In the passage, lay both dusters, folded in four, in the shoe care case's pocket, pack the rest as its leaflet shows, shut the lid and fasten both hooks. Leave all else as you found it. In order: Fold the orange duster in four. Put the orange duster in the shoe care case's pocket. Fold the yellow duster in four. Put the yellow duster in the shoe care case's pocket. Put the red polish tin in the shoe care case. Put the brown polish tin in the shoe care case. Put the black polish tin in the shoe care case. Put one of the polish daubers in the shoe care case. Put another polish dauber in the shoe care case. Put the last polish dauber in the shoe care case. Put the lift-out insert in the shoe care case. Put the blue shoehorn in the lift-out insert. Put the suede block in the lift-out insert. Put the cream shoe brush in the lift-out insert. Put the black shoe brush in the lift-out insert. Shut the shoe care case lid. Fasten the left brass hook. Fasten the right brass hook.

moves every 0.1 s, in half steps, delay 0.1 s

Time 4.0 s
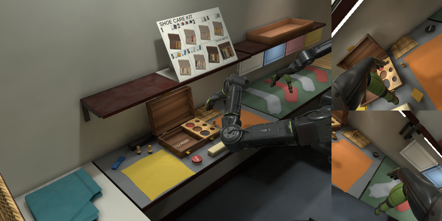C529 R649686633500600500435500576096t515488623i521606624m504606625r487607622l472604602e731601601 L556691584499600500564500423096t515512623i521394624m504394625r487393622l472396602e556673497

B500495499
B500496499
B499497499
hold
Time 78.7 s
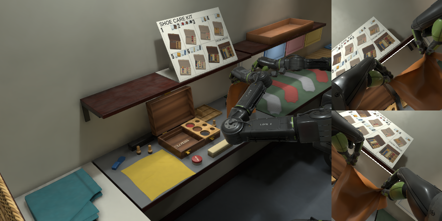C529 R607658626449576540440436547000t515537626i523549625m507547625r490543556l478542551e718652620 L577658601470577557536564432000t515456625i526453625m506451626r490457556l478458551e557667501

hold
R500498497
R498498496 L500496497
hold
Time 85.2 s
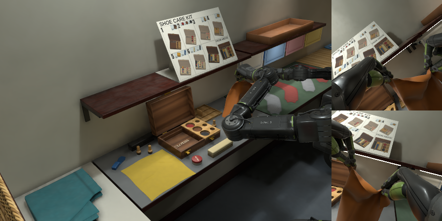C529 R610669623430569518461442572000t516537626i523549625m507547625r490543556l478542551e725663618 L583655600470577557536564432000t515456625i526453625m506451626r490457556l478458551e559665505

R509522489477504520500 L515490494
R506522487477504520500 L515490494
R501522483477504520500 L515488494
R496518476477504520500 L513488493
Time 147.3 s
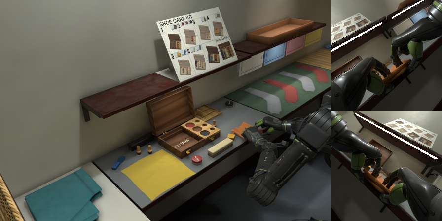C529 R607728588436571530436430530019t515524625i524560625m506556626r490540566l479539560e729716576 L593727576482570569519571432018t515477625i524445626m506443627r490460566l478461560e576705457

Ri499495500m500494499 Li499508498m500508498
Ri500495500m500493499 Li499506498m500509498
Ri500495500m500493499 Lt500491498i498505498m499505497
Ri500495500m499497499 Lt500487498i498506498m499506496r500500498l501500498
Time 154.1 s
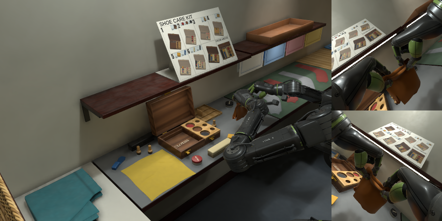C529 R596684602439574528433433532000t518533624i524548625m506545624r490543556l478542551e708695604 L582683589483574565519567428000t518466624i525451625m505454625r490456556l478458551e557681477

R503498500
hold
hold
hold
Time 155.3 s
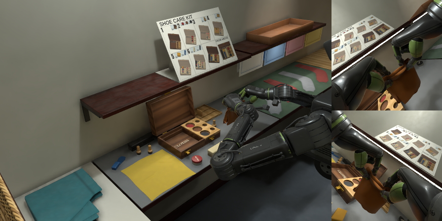C529 R580683590439574528433433532000t518533624i524548625m506545624r490543556l478542551e694695594 L566683577482574565519567428000t518466624i525452625m507455625r490456556l478458551e543681466

Lt499484494i495510496m498507496 B504560500
Lt499486495i496509496m499506496 B504561500
Rt498509497m499497498 Lt500485495i497510496m500506496 B504562501
Lt500482494i497511496m498507496 B504560501
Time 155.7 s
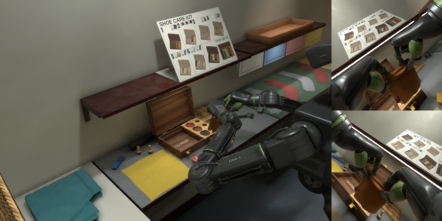C529 R559684574439574528433433532000t518533624i524548625m506545624r490543556l478542551e674695578 L544683562483574565519567428000t517466624i523452625m507455625r490456556l478458551e522681451

Rt498511496i497493497m500496498 Lt500481493m498507495 B504557500
Rt499513496i497492497m500495498 Lt499483494i496509496m498506496 B503552500
Rt499515495m499494497 Lt498490497i496506498m499504498 B503545500
Rt499518494i497491496 Lt498488496i495507497m500504498 B502537500
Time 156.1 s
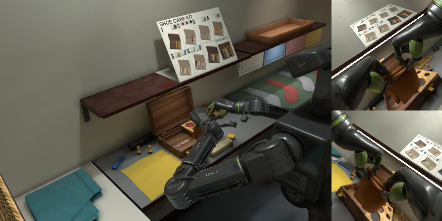C529 R538684559439574528433433532000t518533624i524547625m506544624r490543556l478542551e653695563 L524683546483574565520567428000t518465624i526452625m505455624r490456556l478458551e501681436

Rt499519493m500493495 Lt498492498i497506498m500503499 B502528500
Rm501494496 B501518500
Ri494490496m501495497 B501508500
hold
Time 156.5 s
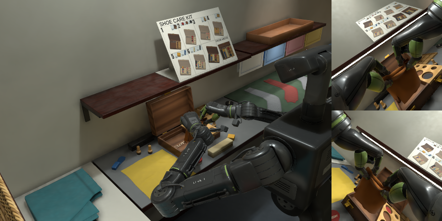C529 R530684553439574528433433532000t519534624i526548625m505543624r490543556l478542551e643695555 L515683540483574565519567428000t518466624i525451625m506455625r490456556l478458551e491681429

Rt498516495i495490496
Rt497510497i497492497m499497498
Rt497507498i498494498m499499499
hold
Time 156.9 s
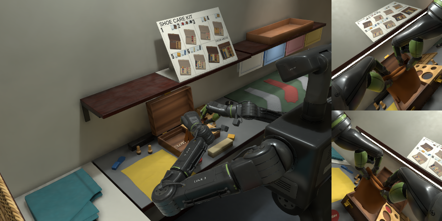C529 R531684554439574528433433532000t519534624i525548625m507544624r490543556l478542551e643695555 L516682541482574565519567428000t518466624i525451625m506455625r490456556l478458551e491681428

Rm499498499
hold
hold
hold
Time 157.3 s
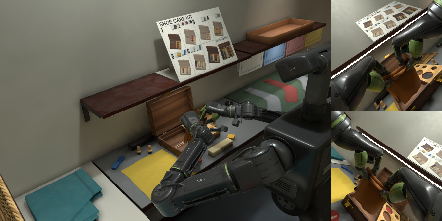C529 R530684553439574528433433532000t519534624i525548625m506544624r490543556l478542551e642695555 L516683540482574565519567428000t518466624i525451625m506455625r490456556l478458551e491681428

R498498503 L498498503
R491498511 L491498511
R484498523 L484498523
R479500532 L478500531
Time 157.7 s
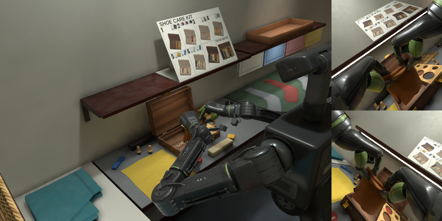C529 R529684555439574528433433532000t519534624i525548625m506544624r490543556l478542551e642695555 L514683542482574565519567428000t518466624i525451625m506455625r490456556l478458551e491681429

R476500537t497509498i497494498 L475500534
R473498537t498511496i497493497m500497498 L474500536t498490496i497507497m499504497
R473498537t498513496i497492497m499496498 L473500537t498488496i496508497
R473498537t498515495i496491496m499495497 L473500537t499486495i496509496m499505496
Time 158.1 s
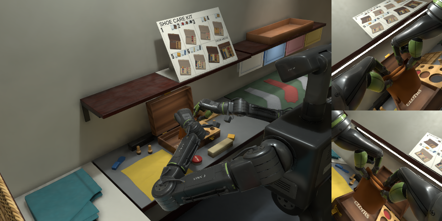C529 R523684563439575528433433532000t519534624i525548625m506544624r490543556l478542551e639693557 L508683551482574564519567428000t518466624i525451625m506455624r490456556l478458551e491680433

R474498538t498516494i496490496m499494496 L473500537t499484495i496510496m499506497
R474498538t499518493i496489495m500494496 L473500537t500482494i496511495m499507496e498486524
R473500537502502501500 L474500536t500481493e500486526
R474502536 L474500536
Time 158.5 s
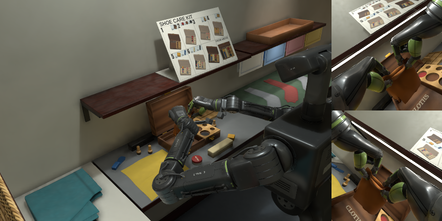C529 R516685572439575528433433532000t519535624i526548625m504543623r490543556l478542551e635690558 L502684559483574565519567428000t518465624i523451625m506456624r490456556l478458551e491678439

R477506532 L477506532i497512495
R478508528i494490496 L478510528
R481512523 L481514523t499484494i497511495m498506496
R484516520t497512496i495493497m502498499e488492503 L484516520t498490497i498507497m498503498
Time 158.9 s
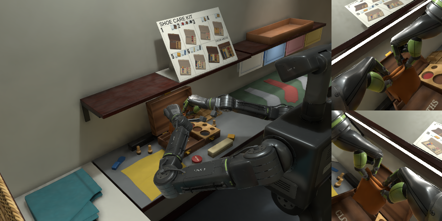C529 R511687580439574528433433532000t519535624i526548625m504542623r490543556l478542551e630688558 L496686567483574565519567428000t518466624i524451625m507455624r490456556l478458551e492677444

R485518519t497510497m502499499e486492502 L485518519t498492498
R485518519t497507498i497494498m501500500e484498498 L485518519
R489520514e487504494 L489520514
R493522509 L493522509i498506498
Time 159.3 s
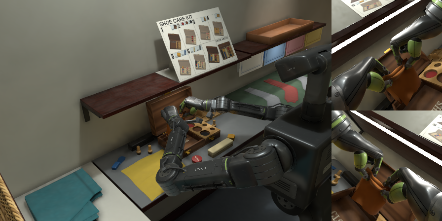C529 R507692584439574528433433532000t518534624i525548625m506544624r490543556l478542551e628687558 L492691571483574565519567428000t518466624i524451625m505455624r490456556l478458551e494678448

R496522505 L498522503500502500500
R499522502 L500522500
R501522498 L500524497
R501522498 L501524498
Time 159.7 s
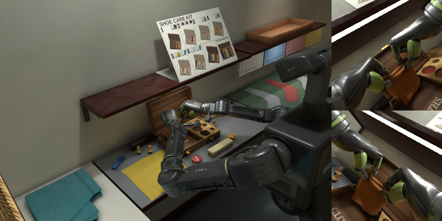C529 R506697585439574528433433532000t518534624i524547625m505544624r490543556l478542551e627689557 L492696573483574565519567428000t518466624i524451625m505455624r490456556l478458551e495681449

R505522497 L504520495
R508518493 L506518492
R509516489500500497500 L509516489
R510512488 L510514488497500500500
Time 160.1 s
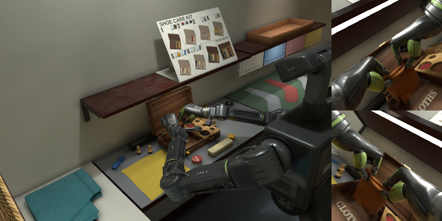C529 R507702584440574528433433532000t518534624i525547625m505544624r490543556l478542551e627692555 L492701572483574565519567428000t518466624i524451625m505455624r490456556l478458551e497685448

R512514489 L510514488
R512514489498500499500 L510514488
R510514488 L510514488498498499500
R510514488500500497500 L510514488
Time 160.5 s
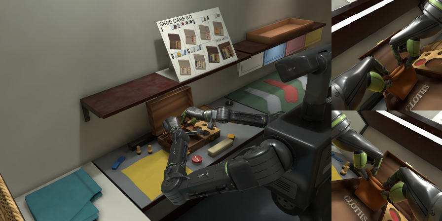C529 R509706582441576528432434532000t518534624i525547625m505544624r490543556l478542551e629695553 L494705569483575564519566427000t518466624i524451625m505455624r490456556l478458551e498687446

R513514487 L512514489497500500500
R513512487500500497500 L513514487
R511512486 L512510484498500499500
R512512484498500499500 L512510484498500499500e497500490
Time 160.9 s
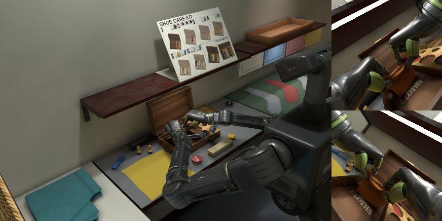C529 R511709579442577528431436533000t518534624i525547625m505544624r490543556l478542551e631697552 L497708567483576562519564426000t518466624i524451625m505455624r490456556l478458551e499690444

R512510484498500499500 L512510484497500500500e496500492
R514510486 L511510486
R514512486 L512512484498500499500
R511508486500500497500 L512508484
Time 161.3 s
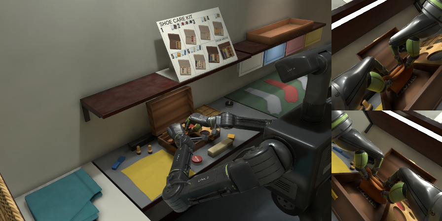C529 R514712576443577527430437533000t518534624i525548625m505544624r490543556l478542551e634700550 L499711563483577561520563425000t518466624i524451625m505455624r490456556l478458551e499691441

R512510484 L512510484497500500500
R514510486 L511510486
R513510487 L513510487
R512510489498500499500 L513510487498500499500
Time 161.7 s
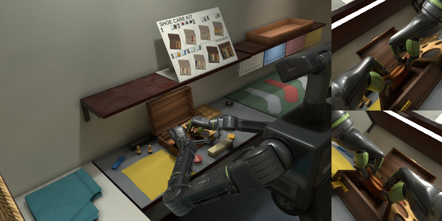C529 R516715573444578527429438533000t518534624i525548625m505544624r490543556l478542551e636702549 L501714560484578560520562424000t518466624i524451625m505455624r490456556l478458551e499693439

R510506490 L509506489
R506502492 L506504492
R504500495
hold
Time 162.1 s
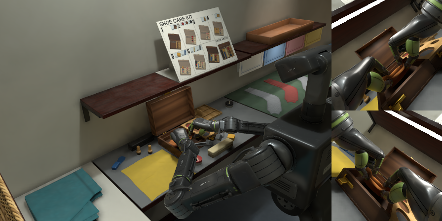C529 R518716571444579526429438534000t518534624i525547625m505544624r490543556l478542551e638703548 L503716559484579560520562424000t518466624i524451625m505455624r490456556l478458551e500694437

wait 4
L500496497
hold
hold
hold
Rt498507498i498497499m500501500r500499501l500500501 Lt498493497i499504498m501501499r500501501l500500501
Rt497501499i500505501m501509501r500498503 Lt498498499i500495501m501492501r500502503l501502502
Rt497496500i500513501m501519502r500497508l501499504 Lt498504500i500486501m501482501r500501505l501503505
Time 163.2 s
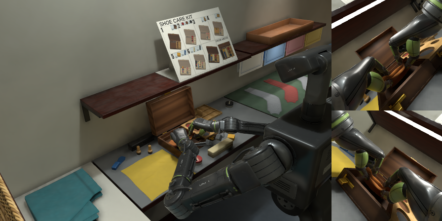C529 R518716571444579526429438534000t518534624i524548625m505544624r490543556l478542551e638703548 L503715558484579560520562424000t518466624i524452625m506455624r490457556l478458551e500694437

Rt498493500i500513500m501520501r500499505l501498505 L502498497t498506500i501482501m500480501r500501505l501502507
Ri500515499r500500503 L502498497i500484500
Rr500500502 Li500492499r500500502
Ri500505500l500500502 Lr500500502l500500502
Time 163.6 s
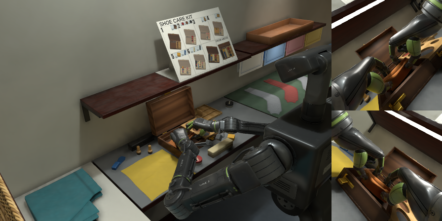C529 R518716571444579526429438534020t515528624i524561625m507565625r490541562l478540556e638703548 L503716558484579559520562424021t515472624i524436626m506435625r490459562l479461558e500694437

Rr500500502 Lr500500502
R504498498r500500502l500500502 Lr500500502
L502498497
R504498498 Lr500501501
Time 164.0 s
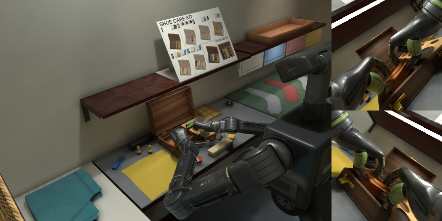C529 R518717571444579526429438534025t515527624i524566625m507567625r490541565l478540558e638703548 L503715558484579560520562424024t515473624i524433625m506433625r490459564l479461560e500694437

R504498495 L504498495r500501501
Rl501499501 L502498494
R504498498
R505496497 L502496497
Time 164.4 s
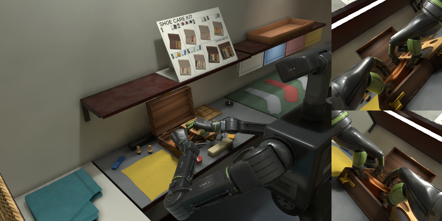C529 R519717571444579526429438534025t515527624i524566625m507567625r490540566l479539559e638703547 L503716557484579559520562424024t515473624i524433625m506433625r490459566l479461560e500694436

R507494495 L505494494
R509494495 L505492491
R509494495 L503492490
R509492495 L505490491
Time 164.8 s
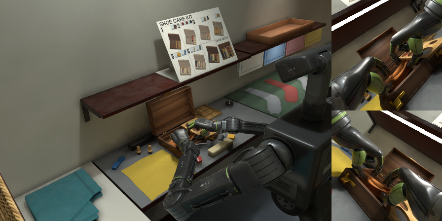C529 R520716570444579526429438534025t515527624i524566625m507567625r490540566l479539560e640703548 L504715556484579560520562424024t515473624i524433625m506433625r490460566l479461560e500694435

R509490495 L505490491
R511486493e508490509 L503486490
R512480492 L506482487
R513476490 L508476486
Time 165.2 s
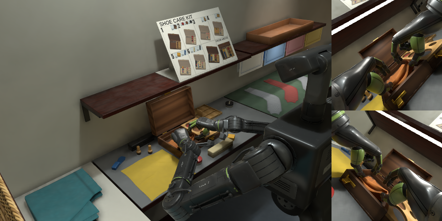C529 R522713569444579526429438534025t515527624i524566625m507567625r490540566l479539560e641703548 L504713554484579559520562424024t515473624i524433625m506433625r490460566l479461560e499694433

R513472490 L508472486
R515470491 L507470485
R515470491 L507470485
R513472490 L508470486
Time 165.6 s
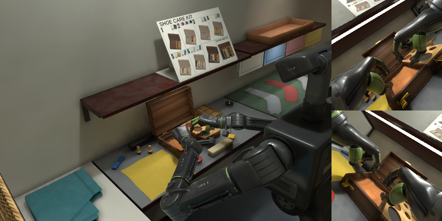C529 R525708567444579526429438534025t515527624i524566625m507567625r490540566l479539560e643701550 L506707551484579560520562424024t515473624i524433625m506433625r490460566l479461560e497691431

R513472490 L508470483e487480494
R513474490 L507474485
R512480492 L506480489
R507488495 L505488494
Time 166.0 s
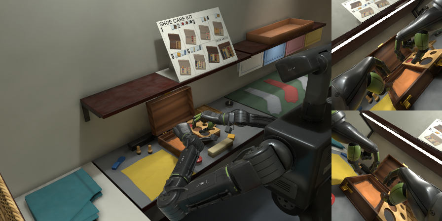C529 R527702565444579526429438534025t515527624i524566625m507567625r490540566l479539560e645699552 L507701548484579559520562424024t515473624i524433625m506433625r490460566l479461560e495688430

R504494498
L501496498
hold
R501498498
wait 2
R500498497
hold
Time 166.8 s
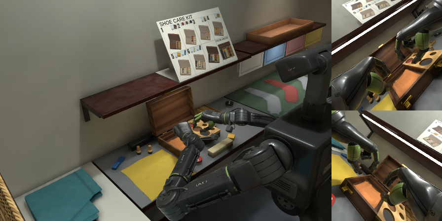C529 R528701565444579526429438534025t515527624i524566625m507567625r490540566l479539560e645699552 L508700547484579559520562424024t515473624i524433625m506433625r490460566l479461560e494687429

hold
hold
B500503500
B500513500
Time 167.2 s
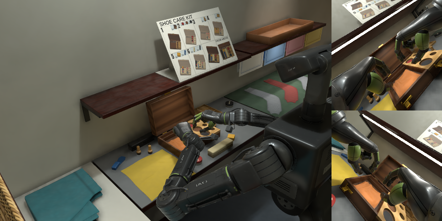C529 R528701565444579526429438534025t515527624i524566625m507567625r490540566l479539560e645699552 L508700547484579559520562424024t515473624i524433625m506433625r490460566l479461560e494687429

B500526500
B500539500
R492496491 B500549500
R495496493501500498500 B500554500
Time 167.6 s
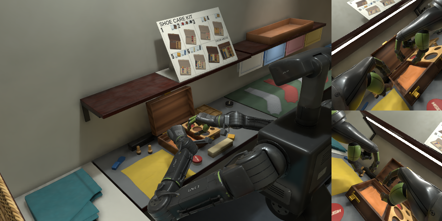C529 R518702557444579526429438534025t515527624i524566625m507567625r490540566l479539560e637699545 L498700539484579559520561424024t515473624i524433625m506433625r490460566l479461560e486687422

R501498498 B500556499
B501554499
B501549500
B500541500
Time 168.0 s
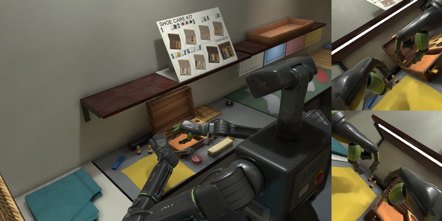C529 R499701541445579527429438534025t515527624i524566625m507567625r490540566l479539560e619699530 L479700524484579560520562424024t515473624i524433625m506433625r490460566l479461560e468687407

B500529500
B500515500
hold
hold
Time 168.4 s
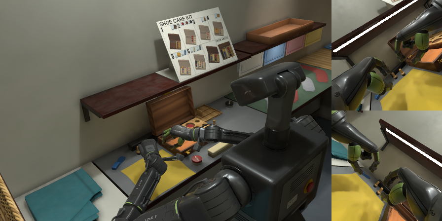C529 R490701533445579527429439534025t515527624i524566625m507567625r490540566l479539560e609699521 L470701516484579560520562424024t515473624i524433625m506433625r490460566l479461560e457688399

hold
hold
R495496493
hold
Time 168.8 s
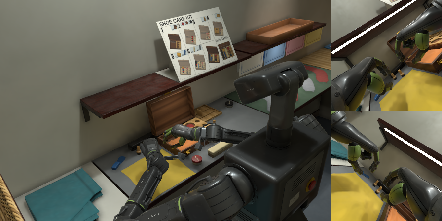C529 R491701534444579526429438534025t515527624i524566625m507567625r490540566l479539560e609699521 L471701517484579559520561424024t515473624i524433625m506433625r490460566l479461560e458687399

hold
hold
R509502495500502500500t500493500i500507500m500507500 L503502490500496500500t500507500i500494500m500494500
R517506485502504501500t500481500i500519500m500519500 L503506474502492501500t500518500i500482500m500482500
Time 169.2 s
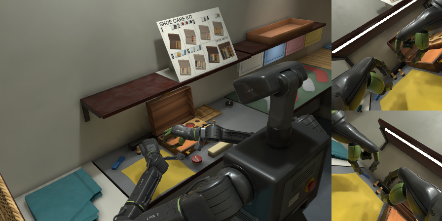C529 R491701534445579527429438534025t515527624i524567625m507567625r490540566l479539560e608699521 L471701517484579559521562424025t515473624i524433625m506433625r490460566l479461560e458687399

R527512473502508504500i500518500m500518500 L505512455502488501500t500518500i500482500m500482500
R537518466502510504500 L506518441502482501500
R543522463503512505500 L507522431502478501500
R544524461503512505500 L506524428502478501500t500502500
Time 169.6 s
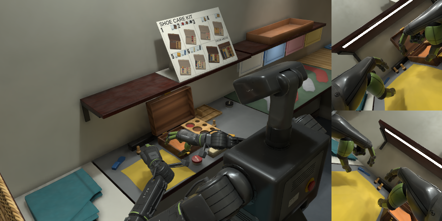C529 R498705528445577531433436537062t515509624i524585625m507586625r490540566l479539560e613704516 L472704506477578558528563427062t515491624i524414625m506415625r490460566l479461560e460692392

R544526458503512505500 L506524428503476502500e523522449
R545526459502512504500e536530449 L506526428503476502500e523520452
R544524461502512504500e537528448 L506526428502476501500e524518450
R543526463503514505500e536526442 L506526428502478501500
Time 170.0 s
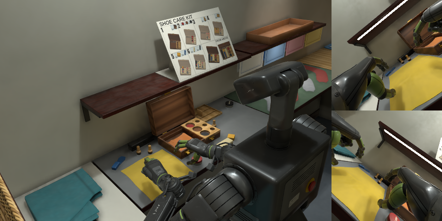C529 R508711520445574538439433542063t515508624i524586625m507586625r490540566l479539560e621712504 L472710490466576555540565435064t515493624i524414625m506414625r490460566l479461560e465697380

R539528464502512504500 L507530437502480501500
R531534471502508504500 L506536448502484501500
R522542482 L503542467500490500500
R513550490500502500500 L501548480
